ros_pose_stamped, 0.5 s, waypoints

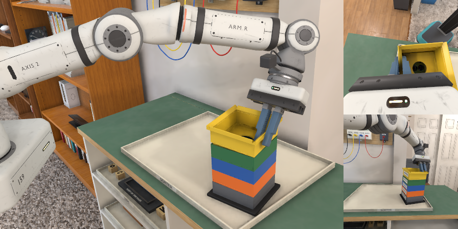R 731 -59 183, -39 -41 -83, -78 62 6, 8. Camera 596 -684 537, -7 91 -41, 100 4 -9
pose: {position: {x: 0.7310, y: -0.0588, z: 0.1832}, orientation: {x: 0.423, y: -0.856, z: 0.102, w: 0.277}}
gripper: {position: 0.0085}

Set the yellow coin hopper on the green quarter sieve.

pose: {position: {x: 0.7311, y: -0.0544, z: 0.1793}, orientation: {x: 0.417, y: -0.854, z: 0.121, w: 0.286}}
gripper: {position: 0.0003}
